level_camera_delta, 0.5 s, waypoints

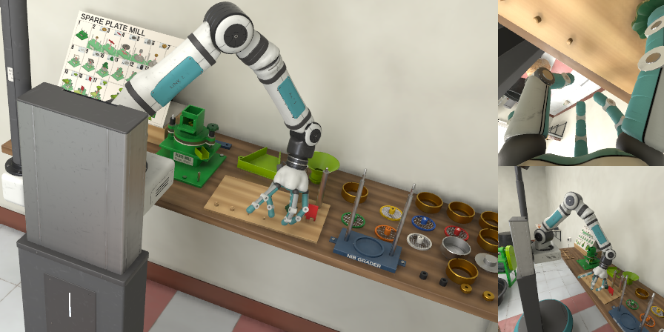R 231 1056 1422, -14 92 -36, 77 -12 -62, 45, tips 0 -31 146, 113 -37 128, 18 25 146, -18 24 146, -113 -37 129. Base. Camera 1119, 7 53 84, 99 -13 0

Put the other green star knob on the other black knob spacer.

R489502494499500501501t500500500i496500504m500500500r500500500l500500500 B500500500
